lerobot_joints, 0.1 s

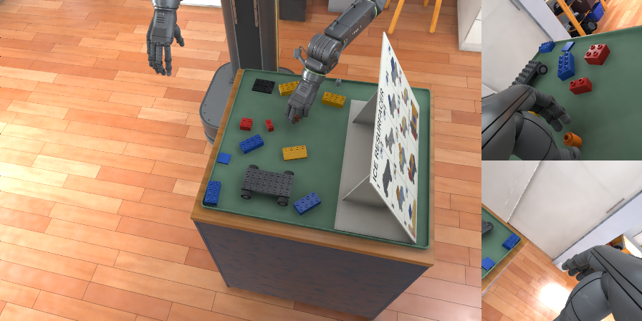R joints 118 10 -110 89 -99 69 -98, 563 39 272, 0 0 -100, 100 0 0, 81, tips 13 -10 103, 18 89 104, 3 90 105, -11 90 102, -24 88 86. L joints 7 63 -18 109 58 -51 6, 485 333 32, 3 -2 -100, -94 35 -3, 28, tips 13 -19 104, 20 -60 105, 5 -60 105, -9 -34 55, -18 -33 49. Torso joints 683. Base. Camera 1188 477 958, -47 -23 -85, -30 95 -10
{"right_j1.pos": 118.1, "right_j2.pos": 10.4, "right_j3.pos": -109.8, "right_j4.pos": 89.3, "right_j5.pos": -99.2, "right_j6.pos": 68.8, "right_j7.pos": -97.8, "right_grip.pos": 100, "right_thumb_x.pos": 12.5, "right_thumb_y.pos": -10.3, "right_thumb_z.pos": 103.3, "right_index_x.pos": 17.8, "right_index_y.pos": 89.0, "right_index_z.pos": 104.3, "right_middle_x.pos": 3.3, "right_middle_y.pos": 89.6, "right_middle_z.pos": 105.3, "right_ring_x.pos": -10.6, "right_ring_y.pos": 89.9, "right_ring_z.pos": 102.2, "right_little_x.pos": -23.7, "right_little_y.pos": 87.8, "right_little_z.pos": 85.8, "left_j1.pos": 7.4, "left_j2.pos": 63.2, "left_j3.pos": -18.4, "left_j4.pos": 108.8, "left_j5.pos": 58.2, "left_j6.pos": -50.9, "left_j7.pos": 5.8, "left_grip.pos": 35, "left_thumb_x.pos": 12.5, "left_thumb_y.pos": -19.0, "left_thumb_z.pos": 104.0, "left_index_x.pos": 20.4, "left_index_y.pos": -60.0, "left_index_z.pos": 105.4, "left_middle_x.pos": 4.8, "left_middle_y.pos": -59.5, "left_middle_z.pos": 105.0, "left_ring_x.pos": -8.7, "left_ring_y.pos": -34.0, "left_ring_z.pos": 55.0, "left_little_x.pos": -18.2, "left_little_y.pos": -33.0, "left_little_z.pos": 49.4, "t1.pos": 683.4, "forward.pos": 0.0, "left.pos": 0.0, "turn_left.pos": 0.0}

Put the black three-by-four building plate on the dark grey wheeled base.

{"right_j1.pos": 118.1, "right_j2.pos": 10.4, "right_j3.pos": -109.8, "right_j4.pos": 89.3, "right_j5.pos": -99.2, "right_j6.pos": 68.8, "right_j7.pos": -97.8, "right_grip.pos": 100, "right_thumb_x.pos": 12.5, "right_thumb_y.pos": -10.3, "right_thumb_z.pos": 103.3, "right_index_x.pos": 17.8, "right_index_y.pos": 89.0, "right_index_z.pos": 104.3, "right_middle_x.pos": 3.3, "right_middle_y.pos": 89.6, "right_middle_z.pos": 105.3, "right_ring_x.pos": -10.6, "right_ring_y.pos": 89.9, "right_ring_z.pos": 102.2, "right_little_x.pos": -23.7, "right_little_y.pos": 87.8, "right_little_z.pos": 85.8, "left_j1.pos": 8.8, "left_j2.pos": 65.7, "left_j3.pos": -16.7, "left_j4.pos": 111.7, "left_j5.pos": 60.6, "left_j6.pos": -53.9, "left_j7.pos": 7.5, "left_grip.pos": 35, "left_thumb_x.pos": 12.4, "left_thumb_y.pos": -19.2, "left_thumb_z.pos": 104.0, "left_index_x.pos": 20.3, "left_index_y.pos": -60.1, "left_index_z.pos": 105.4, "left_middle_x.pos": 4.8, "left_middle_y.pos": -59.6, "left_middle_z.pos": 105.0, "left_ring_x.pos": -8.8, "left_ring_y.pos": -34.4, "left_ring_z.pos": 54.4, "left_little_x.pos": -18.0, "left_little_y.pos": -33.1, "left_little_z.pos": 49.7, "t1.pos": 683.4, "forward.pos": 0.0, "left.pos": 0.0, "turn_left.pos": 0.0}
